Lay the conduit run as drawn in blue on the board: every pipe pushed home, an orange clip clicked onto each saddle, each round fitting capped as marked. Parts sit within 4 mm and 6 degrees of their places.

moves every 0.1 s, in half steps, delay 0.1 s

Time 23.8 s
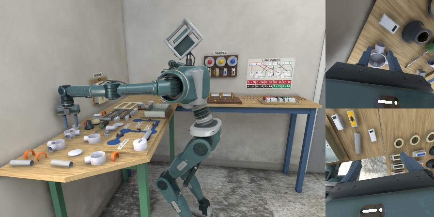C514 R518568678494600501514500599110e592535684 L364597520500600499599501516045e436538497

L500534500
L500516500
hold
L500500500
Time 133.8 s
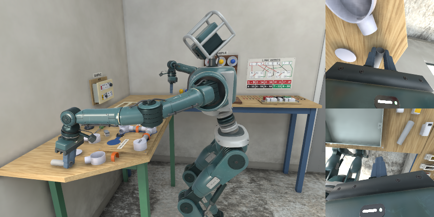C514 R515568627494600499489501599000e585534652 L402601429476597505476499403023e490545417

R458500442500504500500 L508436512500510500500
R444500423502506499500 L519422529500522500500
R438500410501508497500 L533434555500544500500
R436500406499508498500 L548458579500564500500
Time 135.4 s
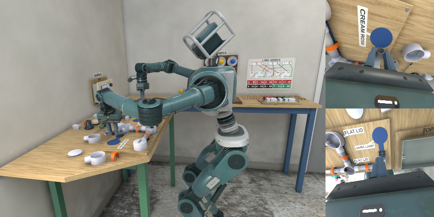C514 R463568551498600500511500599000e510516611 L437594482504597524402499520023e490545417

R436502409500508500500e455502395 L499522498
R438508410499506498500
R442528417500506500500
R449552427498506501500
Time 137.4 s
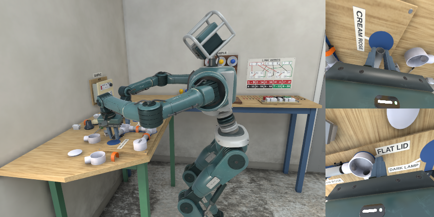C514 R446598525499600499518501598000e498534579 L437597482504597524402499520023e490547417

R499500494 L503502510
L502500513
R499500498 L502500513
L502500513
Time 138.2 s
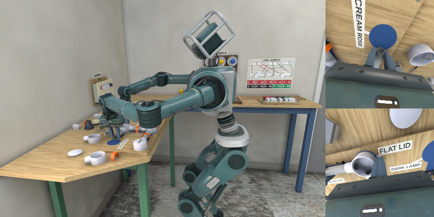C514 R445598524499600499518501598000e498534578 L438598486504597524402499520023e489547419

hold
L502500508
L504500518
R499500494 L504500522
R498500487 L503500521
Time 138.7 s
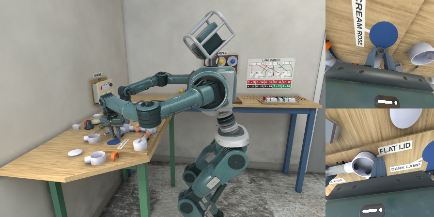C514 R445598524499600500518500598000e498534577 L439598489504597524402499520023e488547420

R497500479 L504500522
R496500473 L504502527
L505502529
hold
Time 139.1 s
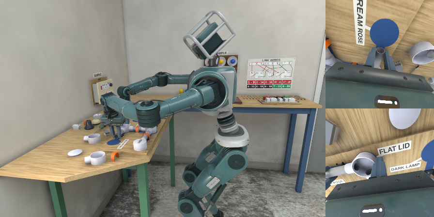C514 R445598524500600502519498598000e498534575 L439598489504598522402500519023e488547421

hold
R502502481 L503500519
R503502488 L501500511
R502500495 L501500506
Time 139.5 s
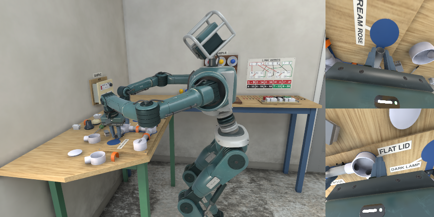C514 R445598524499600501519499598000e498534577 L439598489504598522402500519023e488547420

R502500499 L499500503
R503500501
L501498502503500501513
R501500502500500500500
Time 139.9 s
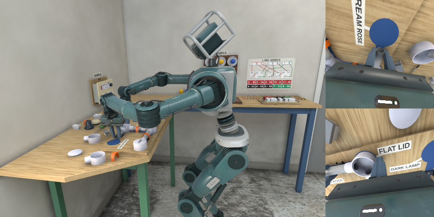C514 R446598524499600500518501598000e498534578 L439598489504597523402499520024e488547420

R500500504 L500500500
hold
hold
hold
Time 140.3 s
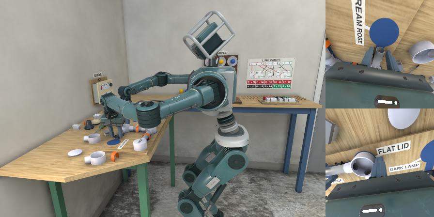C514 R446598525499600500518500598000e498534579 L439598489504597524402499520036e488547420

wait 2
L500486500
L498470501
L494456501500494500500
L485450501500482500500
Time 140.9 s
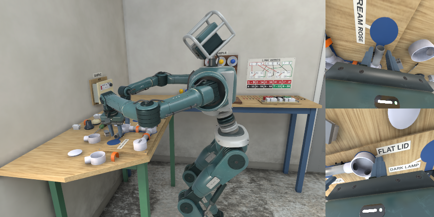C514 R446598525499600500518500598000e498534579 L438594489504597524402499520036e488545420

L465458501500460500500
L448474503500440500509
L440488505500430500500
L437494504500430500500e484486526
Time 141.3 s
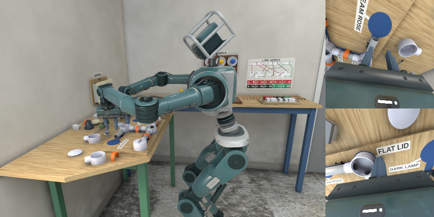C514 R446598525499600500518500598000e498534579 L430586489496597524401499486045e485543423

L436498502500428500500
L438500501501428502500
L438504501501428502500
L438504501500428500500
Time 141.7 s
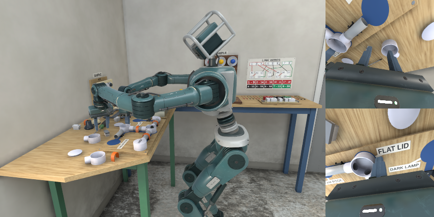C514 R446598525499600500518500598000e498534579 L417586490484597519422499438045e481541431

L440504500500428500500
L442502499500430500500
L445502500501432502500
L449504500501438502500
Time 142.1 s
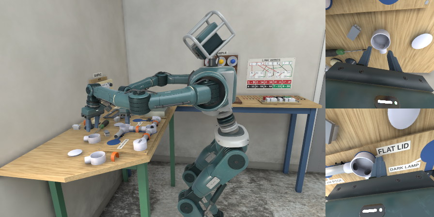C514 R446598525499600500518500598000e498534579 L404586490477597508464500407045e477539442

L462504501500454500500
L478500500500472500500
L490498498498486501500
L497500499
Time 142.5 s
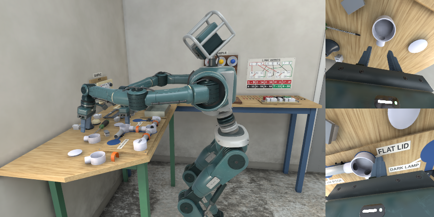C514 R446598525499600500518500598000e498534579 L397587490475597501494500400045e475538451

hold
hold
L500500500
hold
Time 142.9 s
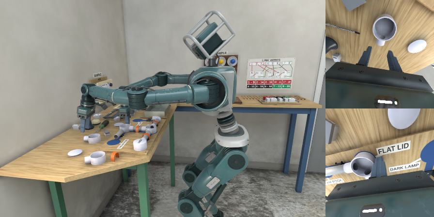C514 R446598525499600500518500598000e498534579 L396587490475597501494499400045e475538451

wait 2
L500514500
L500532500
L500552500
L498560501
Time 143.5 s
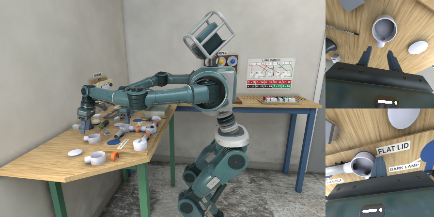C514 R446598525499600500518500598000e498534579 L396591490475597501494499400045e475541451

L498552501501502502500
L499536498
L501516497
hold
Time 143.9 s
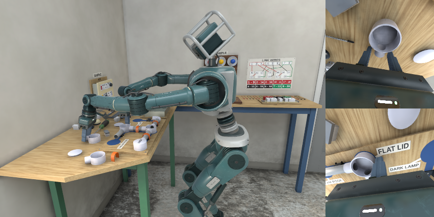C514 R446598525499600500518500598000e498534579 L396601490475597501493500400045e475545451

hold
L498500501500500500460
L498500501502500499460
L501498502502500499460
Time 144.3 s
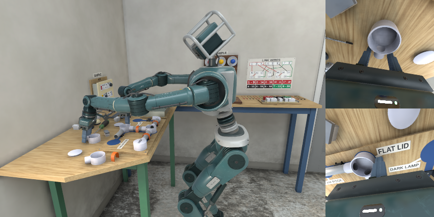C514 R446598525499600500518500598000e498534579 L396601490475597501493500400039e475545451

L500500500500500500466
L500500500
L500500500
hold
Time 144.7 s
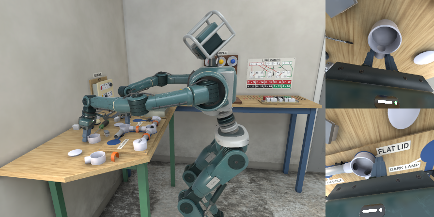C514 R446598525499600500518500598000e498534579 L396601490475597502493500400029e475545451

hold
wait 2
L500484500
L500466500500502500500
L511440499500512500500
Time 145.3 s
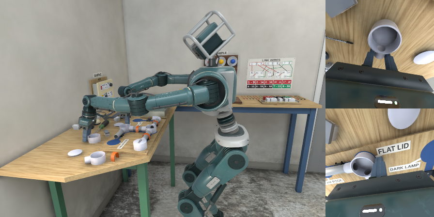C514 R446598525499600500518500598000e498534579 L396599490475597502493500400029e475544450

L523426498500528500500
L539434492500548500500
L552460492502562499500
L558478492502570499500
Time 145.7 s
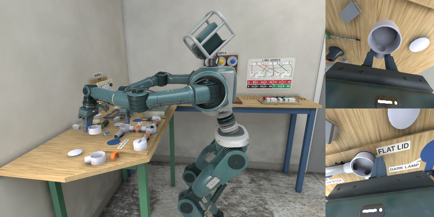C514 R446598525499600500518500598000e498534579 L402585489475597508467500405029e478539439

L560488491499572498500
L560496491499572498500
L560500491499572498500
L560502491499572498500
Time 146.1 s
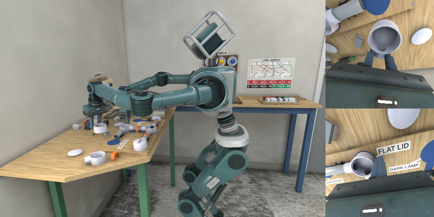C514 R446598525499600500518500598000e498534579 L415583487483597519424500435029e483540427

L562502490500572500500
L559504489500572500500
L559506489499570498500
L559512489499570498500
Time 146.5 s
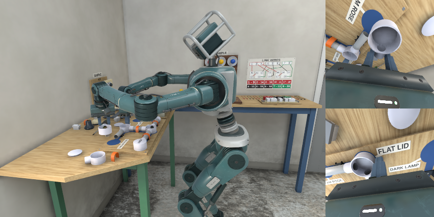C514 R446598525499600500518500598000e498534579 L428584485495597524401499483029e487542420

L555522489500564500500
L534542492500540500500
L512556497
R500502500 L500552500
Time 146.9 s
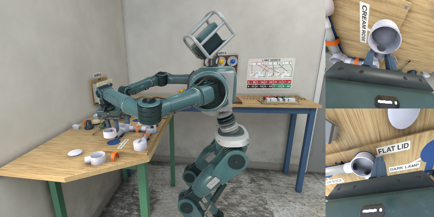C514 R446598525499600500518500598000e498534579 L438590483505597524402500520029e490545417

L498538501500500500500
L500518500
L500506500
hold
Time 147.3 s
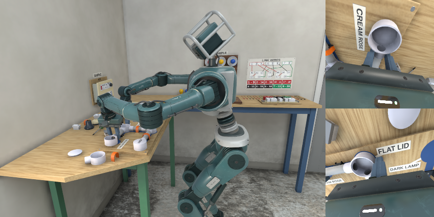C514 R446598525499600500518500598000e498534579 L438597483505597524402500521029e490547417

hold
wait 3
L498504501
L499510503
R499500498 L501508506
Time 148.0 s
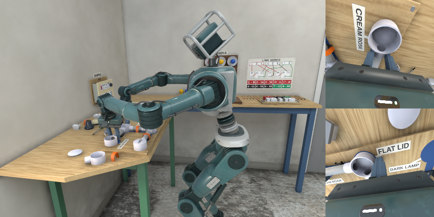C514 R446598525499600500518500598000e498534579 L437598483505597524402500520029e490548418

R498498496 L502504508498500501500
R500500496 L502502513
R500500496 L503502514
R498500492 L503502521
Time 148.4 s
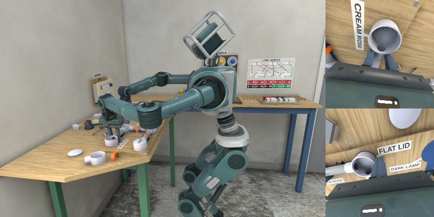C514 R446598524499600500518500598000e498534578 L438598485504597523402500520029e489548419

R497500486 L505502524e490492512
L505502524e493492508
Le495500507
L505500524
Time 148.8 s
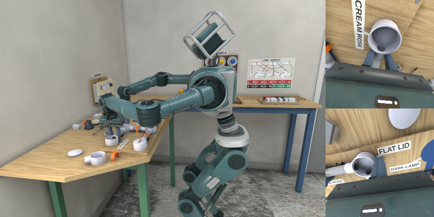C514 R445598524500600501519499598000e498534577 L438598486504598520402500520029e488546419

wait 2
R500502491 L502500513
R503502496 L501500502
R503502501 L497500490
R501500502 L497502479
